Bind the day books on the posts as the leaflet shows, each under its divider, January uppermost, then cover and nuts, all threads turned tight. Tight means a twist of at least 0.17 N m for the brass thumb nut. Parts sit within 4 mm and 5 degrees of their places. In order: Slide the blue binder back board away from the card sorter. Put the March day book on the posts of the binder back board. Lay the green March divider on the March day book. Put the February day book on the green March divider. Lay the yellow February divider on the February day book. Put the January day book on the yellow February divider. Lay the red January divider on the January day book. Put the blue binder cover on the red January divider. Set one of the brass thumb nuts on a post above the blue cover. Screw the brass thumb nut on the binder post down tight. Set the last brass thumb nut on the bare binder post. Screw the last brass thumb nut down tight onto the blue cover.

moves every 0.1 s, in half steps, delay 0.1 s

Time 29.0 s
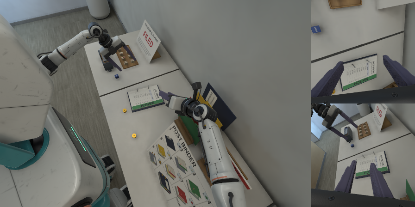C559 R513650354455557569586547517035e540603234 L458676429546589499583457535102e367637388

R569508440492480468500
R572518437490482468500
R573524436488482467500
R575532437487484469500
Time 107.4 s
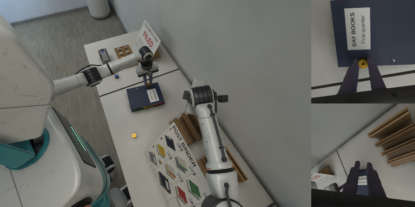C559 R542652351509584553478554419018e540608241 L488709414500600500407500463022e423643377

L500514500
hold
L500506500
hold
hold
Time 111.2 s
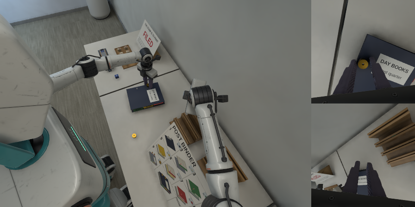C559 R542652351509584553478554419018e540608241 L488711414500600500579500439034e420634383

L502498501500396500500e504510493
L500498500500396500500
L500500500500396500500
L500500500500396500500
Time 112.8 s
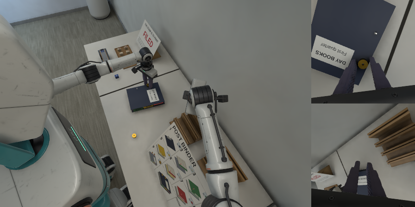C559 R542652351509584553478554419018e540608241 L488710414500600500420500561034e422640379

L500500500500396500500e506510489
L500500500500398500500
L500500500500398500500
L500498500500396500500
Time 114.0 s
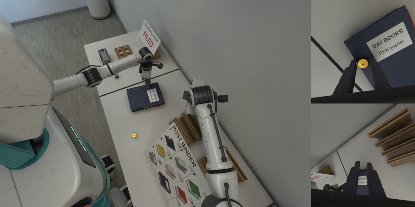C559 R542652351509584553478554419018e540608241 L488710414500600500490500401034e423644376

hold
hold
hold
L500500500500542500500
L500500500500584500500
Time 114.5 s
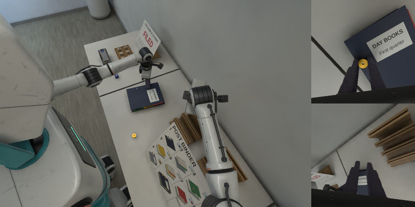C559 R542652351509584553478554419018e540608241 L488710414500600500486500401022e423644376

L500500500500600500500
L500500500500602500500
L501500498500602500500
L501500498500604500500
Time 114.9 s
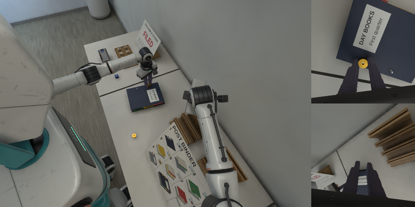C559 R542652351509584553478554419018e540608241 L488710414500600500422500438022e422642378

L500500500500604500500
L500500500500604500500
L500500500500604500500
L498500499500602500500
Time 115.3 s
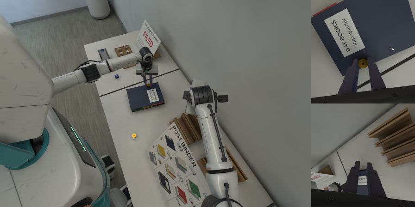C559 R542652351509584553478554419018e540608241 L488710414500600500401500512022e421640380

L498500499500602500500
L500500500500604500500
L500500500500604500500e500498500
L500500500500604500500
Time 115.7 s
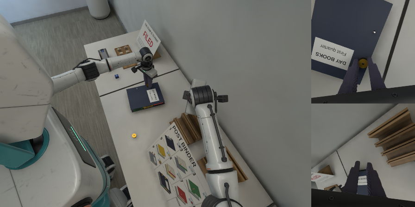C559 R542652351509584553478554419018e540608241 L488710414500600500438500578022e421638381

L500500500500604500500
L500500500500602500500
L500500500500602500500
L500500500500604500500
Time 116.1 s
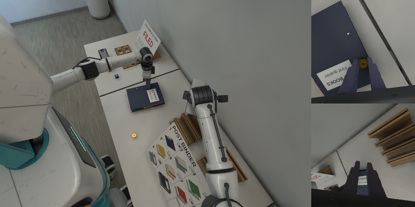C559 R542652351509584553478554419018e540608241 L488710414500600500511500599022e421637381

L500500500500604500500
L499500502500604500500
L499500502500604500500
L499500502500602500500
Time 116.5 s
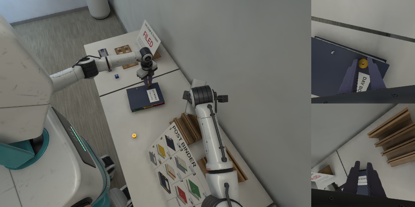C559 R542652351509584553478554419018e540608241 L488710414500600500578500562022e420635382

L499500502500602500500
L500500500500604500500e500500500
L500500500500604500500
L500500500500602500500
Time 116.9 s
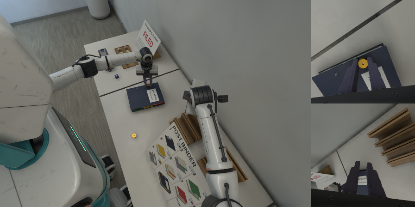C559 R542652351509584553478554419018e540608241 L488710414500600500599500489022e420634383

L502500501500602500500
L502500501500596500512
L502500501500562500500
L502500501500524500500
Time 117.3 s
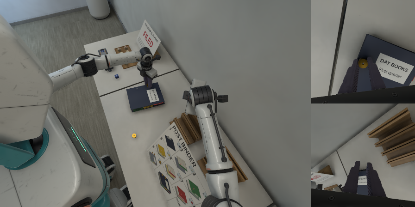C559 R542652351509584553478554419018e540608241 L488710414500600500568500427024e420633384

hold
hold
hold
hold
L500500500500456500500
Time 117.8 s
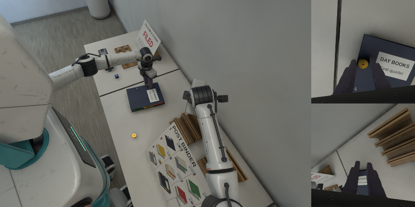C559 R542652351509584553478554419018e540608241 L488710414500600500564500423034e420632384

L500500500500412500500
L498500499500396500500
L500500500500396500500
L500500500500396500500
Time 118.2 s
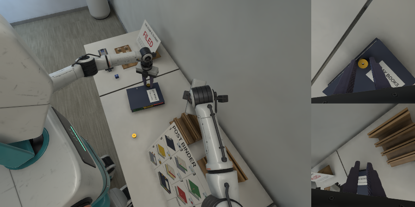C559 R542652351509584553478554419018e540608241 L488710414500600500597500475034e420633383

L500500500500396500500e501512496
L500500500500396500500
L498502499500396500500
L500500500500396500500
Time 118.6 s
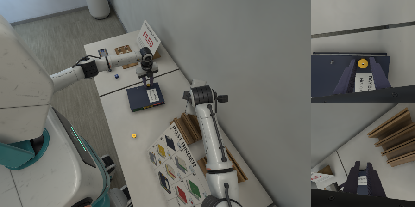C559 R542652351509584553478554419018e540608241 L488710414500600500586500551034e421635383

L500500500500396500500
L500500500500396500500
L500500500500398500500
L500500500500398500500
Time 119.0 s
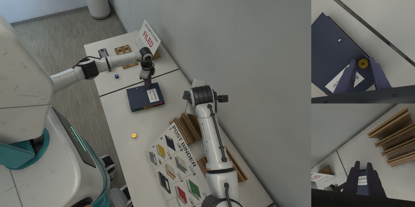C559 R542652351509584553478554419018e540608241 L488710414500600500524500597034e421636382

L500500500500396500500
L500500500500396500500e501512493
L500500500500396500500
L500500500500396500500
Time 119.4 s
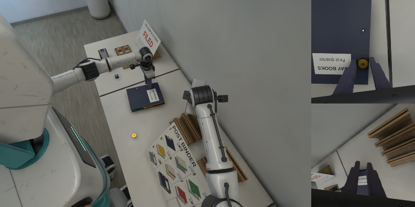C559 R542652351509584553478554419018e540608241 L488710414500600499449501586034e421637381

L500500500500398500500
L500500500502398501500
L500500500502396501500
L500500500500396500500
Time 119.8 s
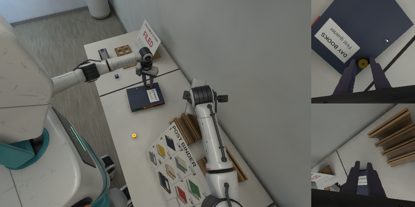C559 R542652351509584553478554419018e540608241 L488710414500600500403500525034e421639380

L500502500500396500500
L500502500499396502500e509510489
L500500500499396502500
L500500500500398500500
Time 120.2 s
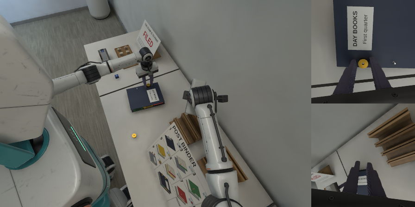C559 R542652351509584553478554419018e540608241 L488710414500600499414500448034e422641379

L500500500500398500500
L500500500500396500500
L500500500500404500466
L501500498500442500500
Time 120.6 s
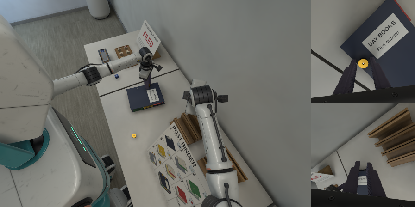C559 R542652351509584553478554419018e540608241 L488710414501600500475500403034e422643377

L500500500
hold
hold
hold
hold
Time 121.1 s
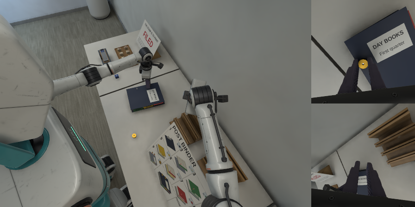C559 R542652351509584553478554419018e540608241 L488710414501600500491500400022e423643377

L500500500500542500500
L500500500500586500500
L499500502500602500500
L499500502500602500500e500496503
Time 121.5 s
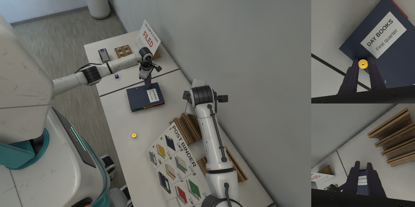C559 R542652351509584553478554419018e540608241 L488710414501600500452500412022e422642378

L499500502500602500500
L499500502500604500500
L499500502500604500500
L499500502501604498500
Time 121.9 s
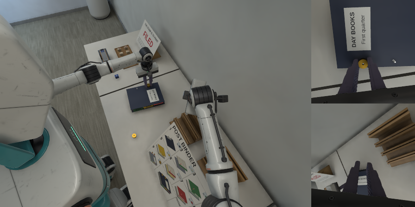C559 R542652351509584553478554419018e540608241 L488710414500600499404500472022e422641379

L500500500501604498500
L502500501500604500500
L502500501500604500500
L502500501501604498500
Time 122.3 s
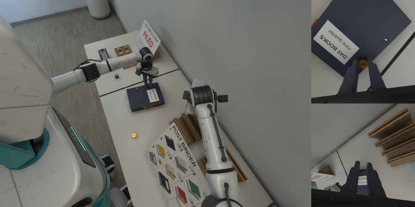C559 R542652351509584553478554419018e540608241 L488710414500600500412500548022e421639380

L502500501501604498500
L502500501498604499500
L502500501498604499500
L502500501500604497500
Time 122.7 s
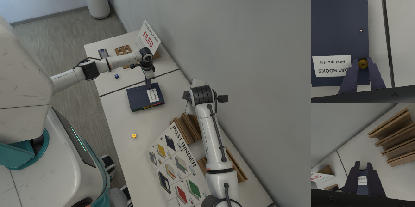C559 R542652351509584553478554419018e540608241 L488710414500600500472500596022e421637381

L502500501500604497500e496500502
L500500500500604500500
L501500498500604500500
L501500498500604500500
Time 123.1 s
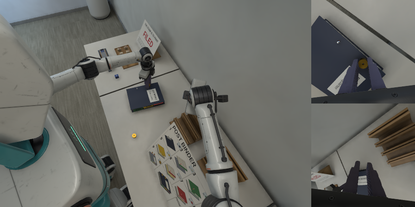C559 R542652351509584553478554419018e540608241 L488710414500600500548500587022e421636382

L501500498500604500500
L501500498500604500500
L501500498498604499500
L500500500498604499500
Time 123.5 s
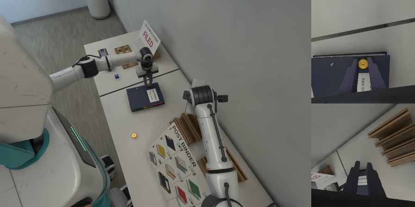C559 R542652351509584553478554419018e540608241 L488710414500600500596500527022e421634383

L500500500500604500500
L500500500500604500500
L500500500500604500500
L500500500498596499512
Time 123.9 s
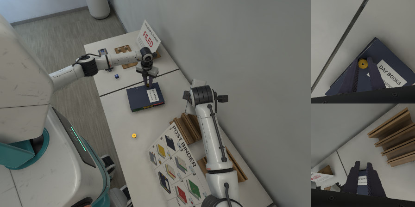C559 R542652351509584553478554419018e540608241 L488710414500600500587500451022e421632383

L500500500498562499500
L500500500500524500500
hold
hold
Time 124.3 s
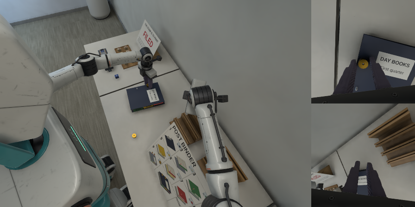C559 R542652351509584553478554419018e540608241 L488710414500600500563500422034e421632384

hold
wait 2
L500500500500456500500e495510496
L500500500500410500500
L500500500500396500500
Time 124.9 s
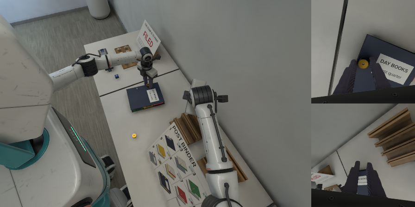C559 R542652351509584553478554419018e540608241 L488710414500600499579500439034e421632383

L500500500500396500500
L498500499500396500500
L500500500500396500500
L500500500500396500500
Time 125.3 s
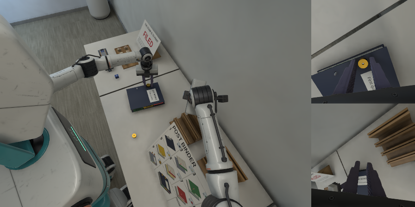C559 R542652351509584553478554419018e540608241 L488710414500600500599500513034e420634383

L500500500500396500500
L500500500500396500500
L500500500500398500500
L500500500500398500500e502512494
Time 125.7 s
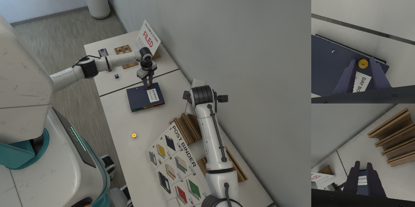C559 R542652351509584553478554419018e540608241 L488710414500600500561500579034e420635383

L500500500500396500500
L500502500499396502500
L502500501500396500500
L500498500502396501500
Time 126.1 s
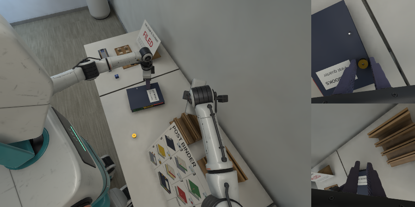C559 R542652351509584553478554419018e540608241 L488710414500600499487501599034e421637381

L498500499502398501500
L501500498500398500500
L500500500500396500500
L500500500500396500500
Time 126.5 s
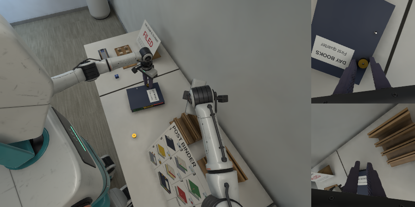C559 R542652351509584553478554419018e540608241 L488710414500600500421500561034e421638381

L500500500500396500500e504512493
L500500500500396500500
L500502500500396500500
L500500500500398500500
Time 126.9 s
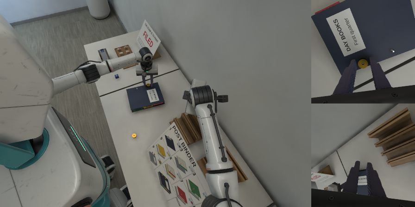C559 R542652351509584553478554419018e540608241 L488710414501600500401500487034e421640379

L500500500499398502500
L500500500499396502500
L500500500502396501500
L500500500502396501500
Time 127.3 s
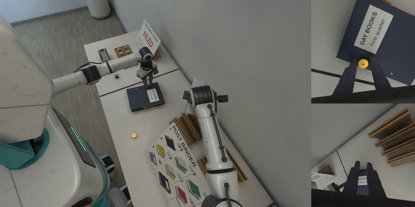C559 R542652351509584553478554419018e540608241 L488710414500600500439500421034e422641378

L500500500500404500466e507514488
L500500500500442500500
hold
hold
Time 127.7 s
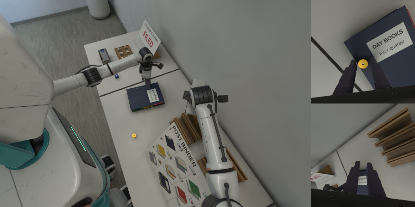C559 R542652351509584553478554419018e540608241 L488710414500600500490500401025e423644376

hold
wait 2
L500500500500542500500
L500500500500584500500
L500500500500600500500
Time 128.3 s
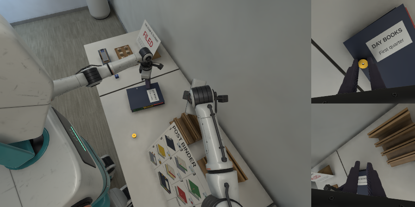C559 R542652351509584553478554419018e540608241 L488710414500600500477500403022e423643377

L500500500500604500500
L500500500500604500500
L500500500500602500500
L500500500500604500500
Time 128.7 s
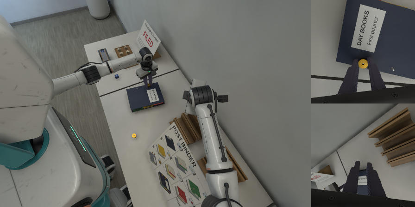C559 R542652351509584553478554419018e540608241 L488710414500600500416500446022e422641379

L500500500500604500500
L500500500500604500500
L500500500500604500500
L500500500500602500500
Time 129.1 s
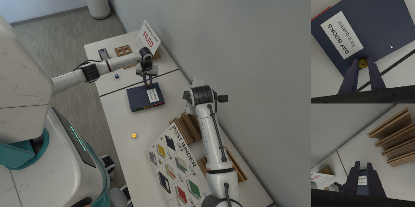C559 R542652351509584553478554419018e540608241 L488710414500600500402500522022e421639380

L500500500500602500500
L500500500500604500500e500498500
L500500500500604500500
L500500500500604500500
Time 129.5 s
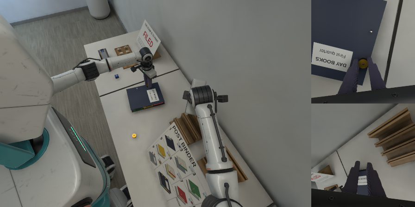C559 R542652351509584553478554419018e540608241 L488710414500600500446500584022e421638381

L500500500500604500500
L500500500500604500500
L500500500500604500500
L500500500500602500500
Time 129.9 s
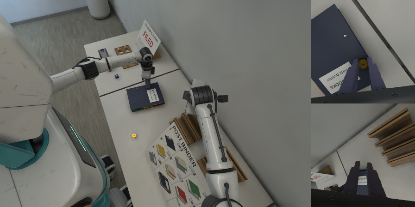C559 R542652351509584553478554419018e540608241 L488710414500600500521500598022e421636382

L500500500498602499500
L500500500498604499500
L500500500500604500500
L500500500500604500500
